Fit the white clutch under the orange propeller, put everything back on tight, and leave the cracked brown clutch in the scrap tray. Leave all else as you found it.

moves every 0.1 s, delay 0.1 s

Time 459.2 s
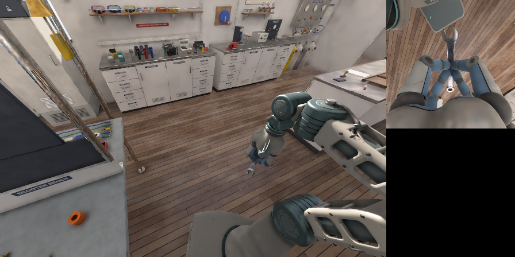C545 R568620324500600500485500599009t500485655i514500655m500513655r486500655e588555255 E509545

B506500504
B511500508
B516500510
B521500512
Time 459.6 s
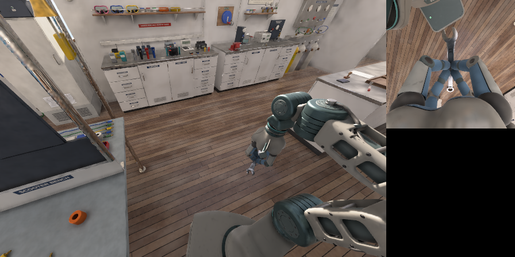C545 R568620324500600500485500599009t500485655i514500655m500513655r486500655e588555255 E509545

B526500514
B530500517
B534500521
B538500525
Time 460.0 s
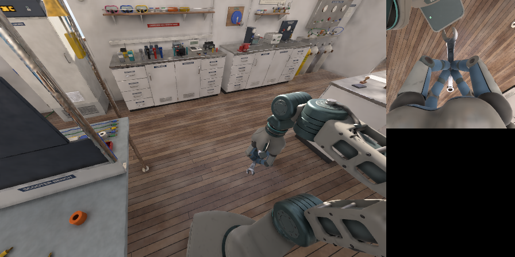C545 R568620324500600500485500599009t500485655i514500655m500513655r486500655e588555255 E509545

B542501528
B546501532
B550501535
B553501537
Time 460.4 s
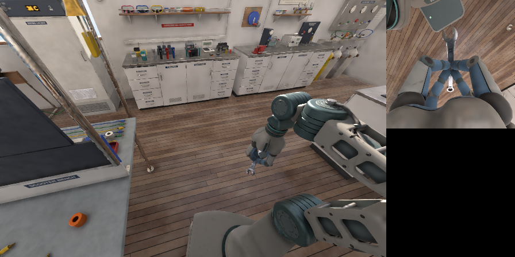C545 R568620325500600500485500599009t500485655i514500655m500513655r486500655e588555255 E509545

B556501541
B560502544
B563502548
R499500501 B565503549
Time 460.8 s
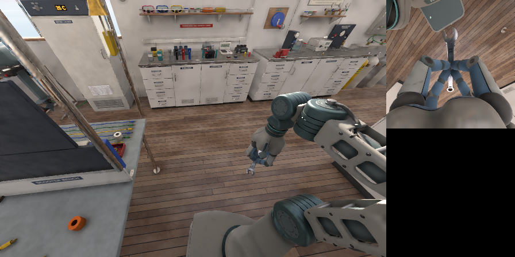C545 R568620325500600500485500599009t500485655i514500655m500513655r486500655e588555255 E509545

B566503550
B568503551
B570503552
B572503554
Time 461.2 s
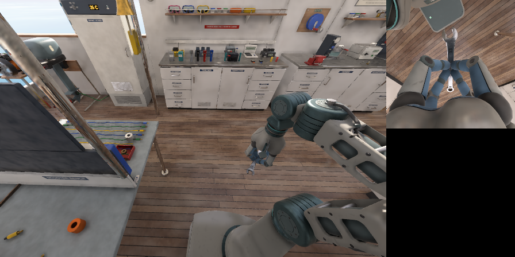C545 R568620325500600500485500599009t500485655i514500655m500513655r486500655e588555255 E509545

B573504555
B574504555
B574504554
B574504553
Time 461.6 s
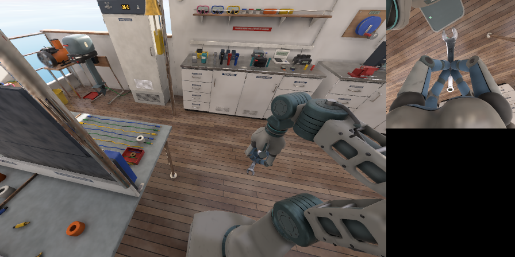C545 R568620324500600500485500599009t500485655i514500655m500513655r486500655e588555255 E509545

B573504554
B573504554
B572504553
B571504552
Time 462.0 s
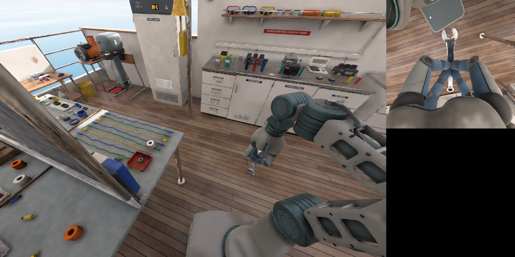C545 R568620324500600500485500599009t500485655i514500655m500513655r486500655e588555255 E509545

B569504550
B568503549
B566503547
B563503546
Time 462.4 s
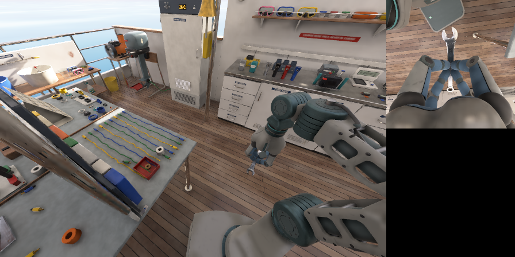C545 R568620324500600500485500599009t500485655i514500655m500513655r486500655e588555255 E509545

B560503544
B557503541
B554502538
B551502535
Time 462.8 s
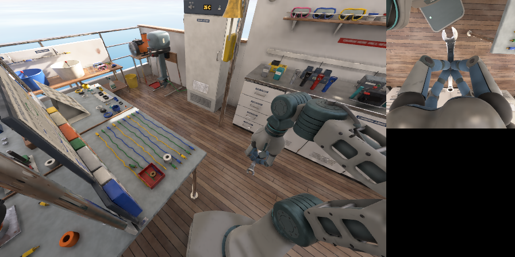C545 R568620324500600500485500599009t500485655i514500655m500513655r486500655e588555255 E509545

B548502533
B544502531
B540501526
B535501523
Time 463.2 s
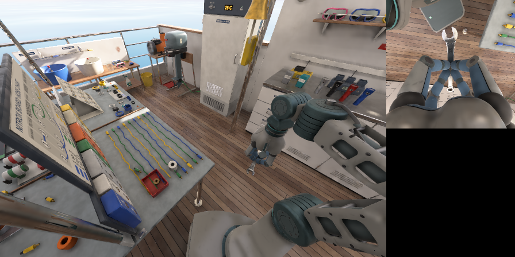C545 R568620324500600500485500599009t500485655i514500655m500513655r486500655e588555255 E509545

B531501521
B527501518
B522501513
B517500509
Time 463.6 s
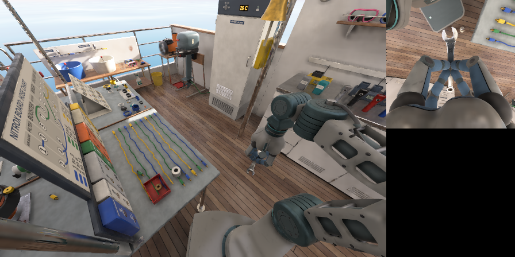C545 R568620324500600500485500599009t500485655i514500655m500513655r486500655e588555255 E509545

R501499499 B513500507
B508500506
hold
hold
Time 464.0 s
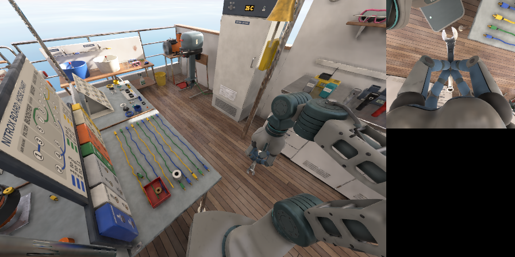C545 R568620324500600500485500599009t500485655i514500655m500513655r486500655e588555255 E509545

hold
hold
R496498502500494500500 B500500500
R491498504500488500500
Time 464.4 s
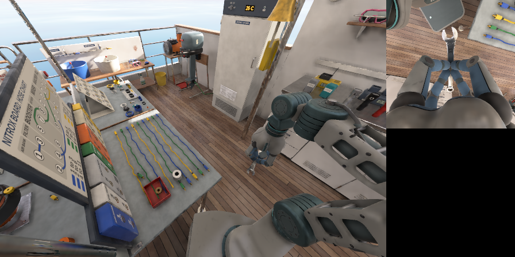C545 R568620324500600500485500599009t500485655i514500655m500513655r486500655e588555255 E509545

R480504511500483500500
R469511518500481500500
R457517524500480500500
R449520528500481500500
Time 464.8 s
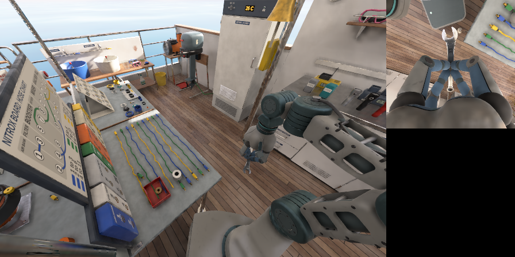C545 R560622329500600500464500593009t500485655i514500655m500513655r486500655e587554262 E509545

R445521530500483500500
R445521530500484500500
R445521530501485501500
R445520530501486501500
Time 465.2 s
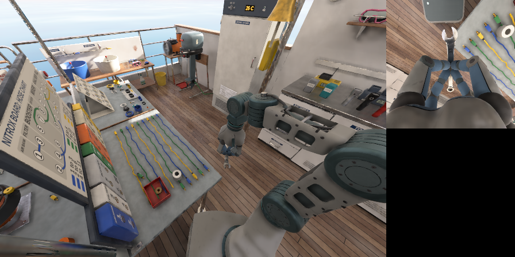C545 R538631341501600499441501580009t500485655i514500655m500513655r486500655e576553282 E509545

R445520530501487501500
R445521530501487500500
R445521530501487500500
R445521531501487501500
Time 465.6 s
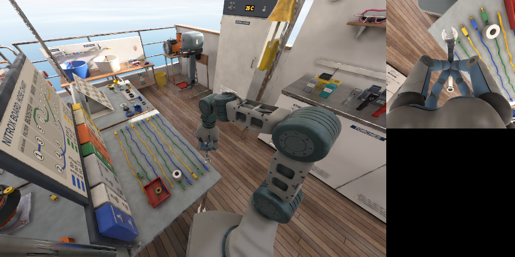C545 R514639353501600499425501567009t500485655i514500655m500513655r486500655e559555300 E509545

R446521531501487501500
R446521530501487501500e455524535
R446522530501486501500
R447524530501486501500
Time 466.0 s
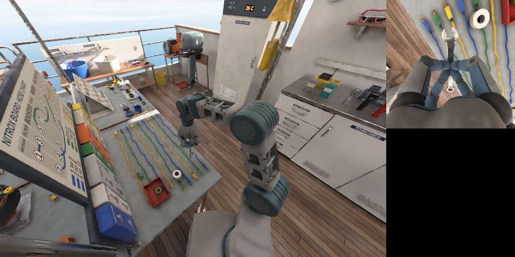C545 R491648365501600499414501551009t500485655i514500655m500513655r486500655e539563316 E509545

R447525531501485500500
R447527530501484500500
R449530529501482501500
R452533527501481501500
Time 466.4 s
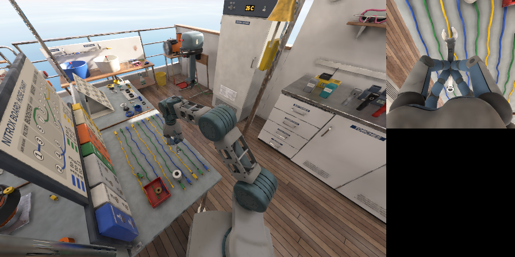C545 R469659378501600499405501530009t500485655i514500655m500513655r486500655e518576329 E509545

R462535522501480501500
R474534515501480501500
R488528509501486501500
R496522505501493501500
